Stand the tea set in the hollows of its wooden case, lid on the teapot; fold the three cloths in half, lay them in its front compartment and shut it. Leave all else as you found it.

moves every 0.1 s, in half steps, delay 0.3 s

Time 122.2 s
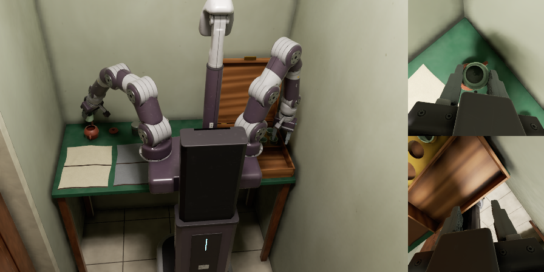C541 R602791580500600500592500462051e582670563 L372809631465587534569500572042e425712574

Re502500500 L612498495500530500500e564498464
Re502500500 L614498494500530498500e565506457
L614496494500530498500e560500462
L612496493498532498500e553496467
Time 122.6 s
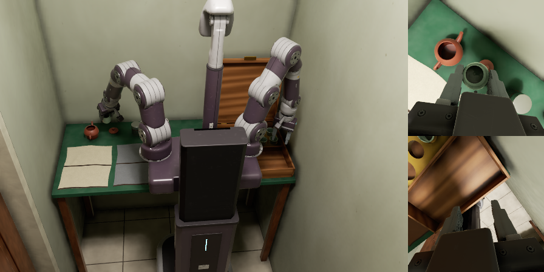C541 R602791580500600500592500462051e581670563 L395809629472587540583501556042e435705570

L610498493498532498500e549494470
L608498493500530498500e544496472
L598498495500526500500
L586498494498524500500
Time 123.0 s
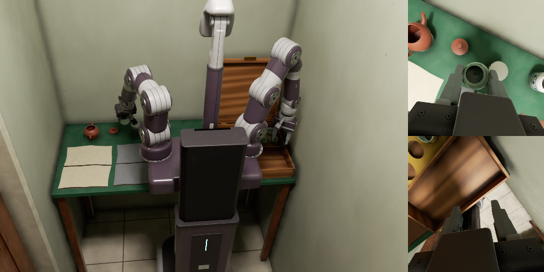C541 R602791580500600500592500462051e581670563 L418808628482587545593500537042e447705562

L576498494498522498500
L567498495498520498500
L563500495500518498500
Re504498503 L559500494500518498500e513486506
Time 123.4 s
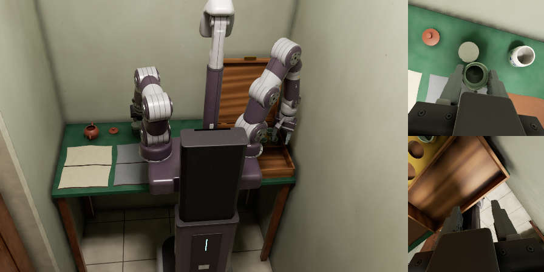C541 R602791580500600500592500462051e581670563 L437808626490588547598501519042e455703558

Re511494508 L566500493502520498500e515486506
Re515492510 L586496494503524496500e521484507
Re504502501 L604502490503530496500e527490506
Re500500498 L610498491504532499500e532490504
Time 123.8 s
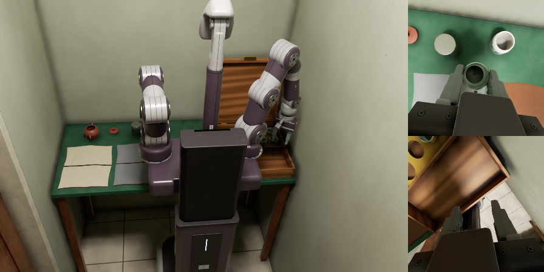C541 R602791580500600500592500462051e580671562 L450807625496588547600501507042e459701558

Re500500500 L610500491504532499500e534496505
L610500493505532497500e534500505
L610500495505532497500e533498509
L618500496504536499500e539500513
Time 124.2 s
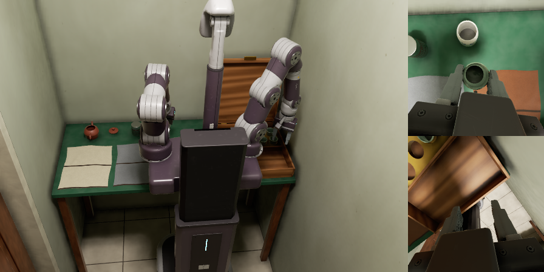C541 R602791580499600500592500462051e581670563 L472808624506589546599500487042e465699558

L618500494502536500500e540502516
L612500495500532498500e542502520
L610500495500532498500
L608500493498532498500
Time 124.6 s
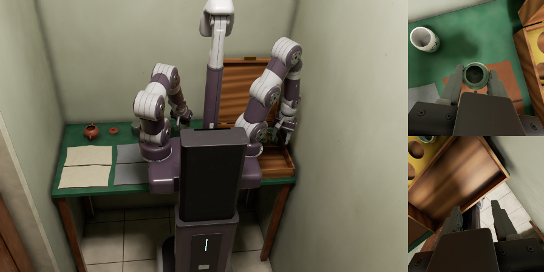C541 R602791580500600500592500462051e582670563 L494807623516587546594501465042e472700559

L610500493498534498500
L610500495500532498500
L610500495500532498500
L608498493500532498500
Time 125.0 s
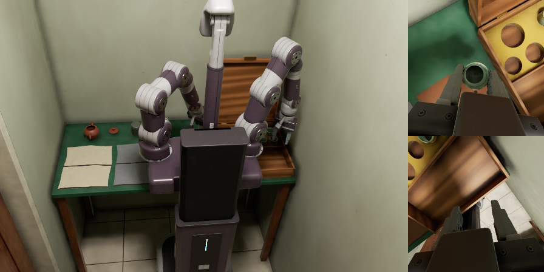C541 R602791580500600500592500462051e582669563 L517808622526588540583501445042e481700563

L608500493500532498500
L608498495500532498500
L610498495498532498500
L610498495498532498500
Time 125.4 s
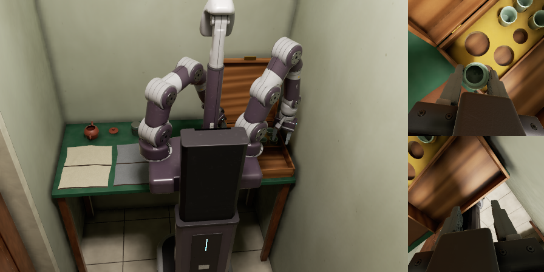C541 R602791580500600500592500462051e582669563 L540808620534588533569501428042e494699570

L605508497501532496500
L599524500503528496500
L584538504500520498500
L561554511500510498500
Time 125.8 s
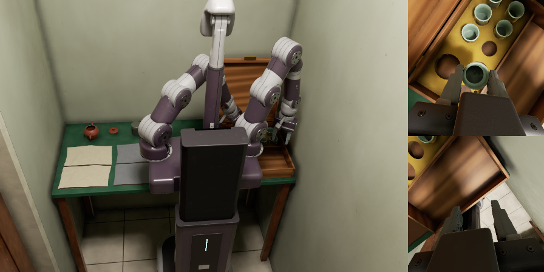C541 R602791580500600500592500462051e582669563 L560808619540588525553500415042e509699578

L539556513
L521544509
L511524506
hold
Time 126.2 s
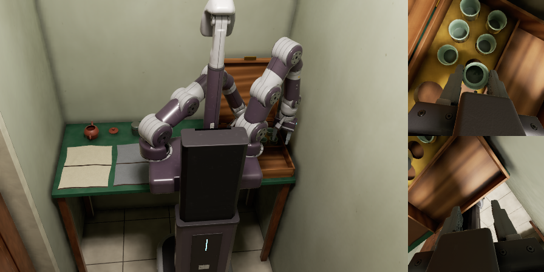C541 R602791580500600500592500462051e582669563 L578819619544588519540499408042e519711580

hold
L498498500
hold
hold
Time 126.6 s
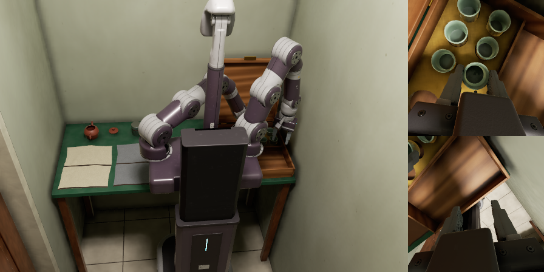C541 R602791580499600500592500462051e582669563 L580823621545587519540499408042e521718582

hold
hold
L496500497
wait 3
L496500497
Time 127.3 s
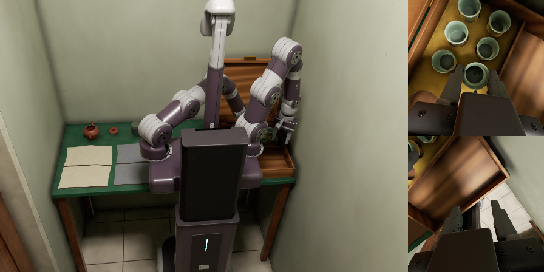C541 R602791580499600500592500462051e582669563 L580824621545587519540499408042e521718582

L497504495
L497508495
L497510495
L496510497
L498510498
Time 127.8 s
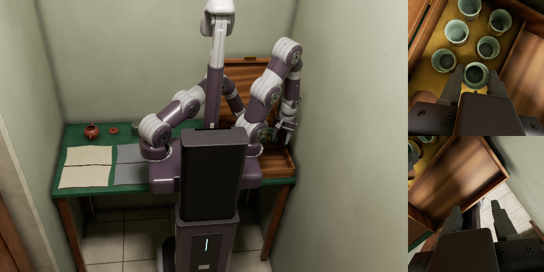C541 R602791580499600500592500462051e582669563 L580824621545587519540499408042e521718582

L498508498500500500500
L498508498
L498508498
L496510497
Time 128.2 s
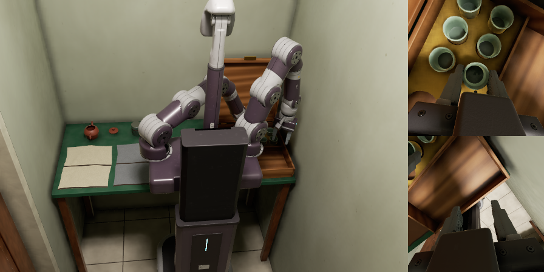C541 R602791580499600500592500462051e582669563 L580827620545587519540499408042e522720582

L496510497
L498510500
L498508498
L498508498
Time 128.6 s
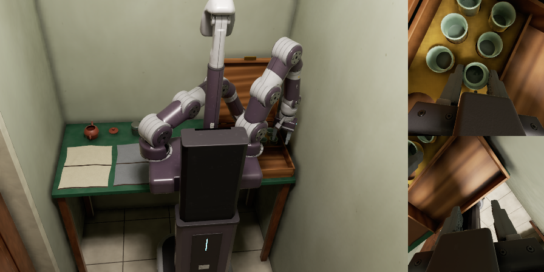C541 R602791580499600500592500462051e582669563 L580829620545588519540499408042e522722583

L498506498
hold
L498498498
hold
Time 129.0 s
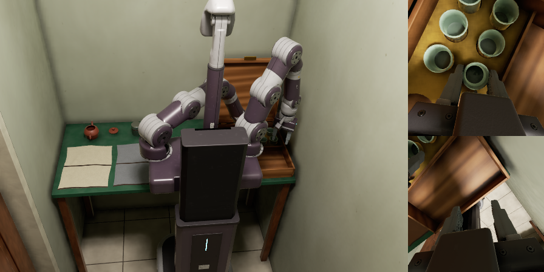C541 R602791580499600500592500462051e582669563 L580831620545588519540499408042e522724583

hold
L496498497
hold
hold
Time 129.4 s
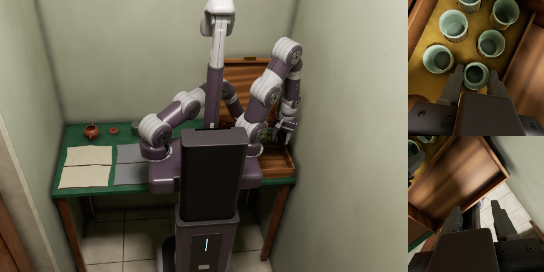C541 R602791580499600500592501462051e582669563 L580831621545587519540499408042e522724583

L498498498500500500508
hold
hold
L496498497
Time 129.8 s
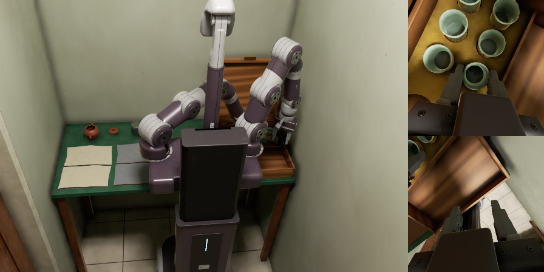C541 R602791580499600500592500462051e582669563 L580831621545587519540499408042e522724583

L496496497
L496488497
L496474497
L496452497
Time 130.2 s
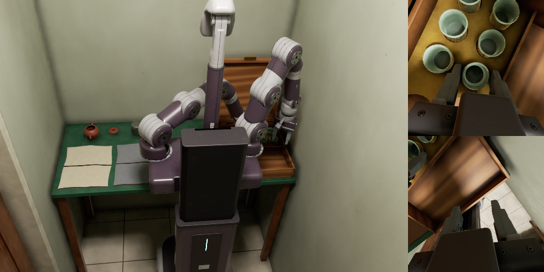C541 R602791580499600500592500462051e582669563 L580831620545588519540499408050e522724583

L488434496500498500503
L460434496500490502500
L430446496498482502500
L404468497496476501500
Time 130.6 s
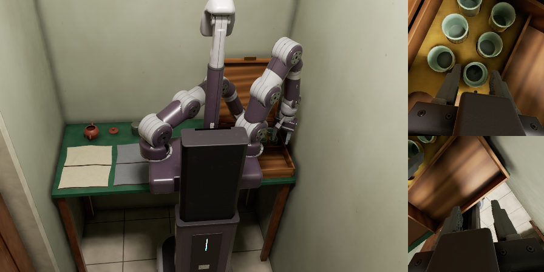C541 R602791580499600500592500462051e582669563 L580828620545588519540499408050e521720582

L389486497495472503505
Re502500498 L385496496495470503500e445474490
L385498496495470505503
L385498496495470505500
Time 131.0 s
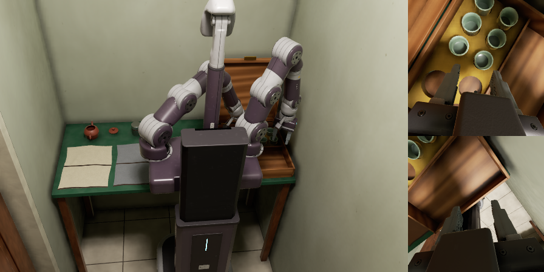C541 R602791580499600500592501462051e582669563 L568815621542588522550498413053e514707580

L387496498495470503503
L387494498497470504500
L387494498497470506503
L387496496495470505500
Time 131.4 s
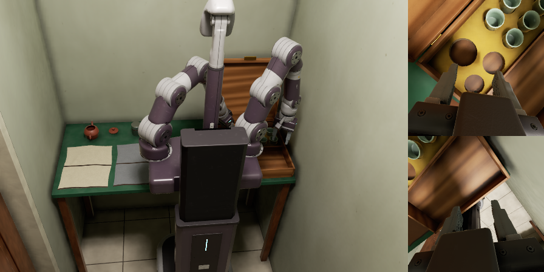C541 R602791580499600500592501462051e582669563 L545814622535589528567497426061e502702578

L387496498495470503500
L387496498495468503500
L389494499497468504505
L387494498497470506500
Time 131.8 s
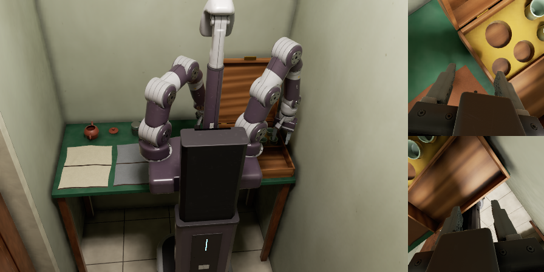C541 R602791580499600500592501462051e582669563 L522812622526591533581497442067e489699574

L387494498495470505503
L387494498495468503500
L387496498495468503503
L387496498495468505500
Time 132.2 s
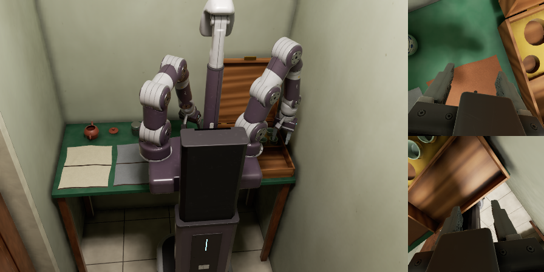C541 R602791580499600500592501462051e582670563 L502811622519592535591497458072e478697571

L387498496495468505500
L389498497497468504500
L389500497498466502503
L391500497498466502500
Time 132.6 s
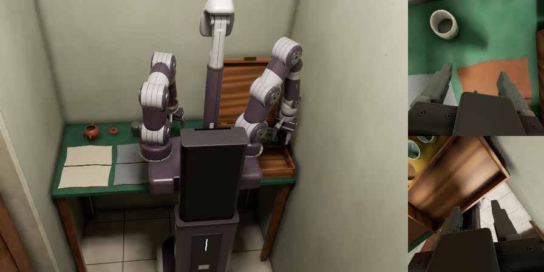C541 R602791580499600500592501462051e582669563 L479810623510593535598498479078e468694571

L391502497496466501500
L393502497496466501500
L394504495498466500500
L394504495498466500500
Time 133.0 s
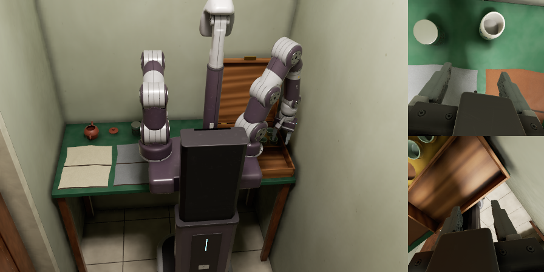C541 R602791580499600500592501462051e582669563 L454810623500594534600499505081e458693573

L396506496498466500503
L396506496496464501500
L404504497496466501500
L438502497498480502500
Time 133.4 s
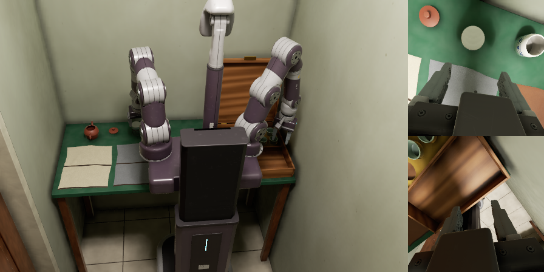C541 R602791580499600500592501462051e582669563 L432811623493595530596498528081e446693578

L474500498500492502500
L494496499502498502500
L498496500
hold
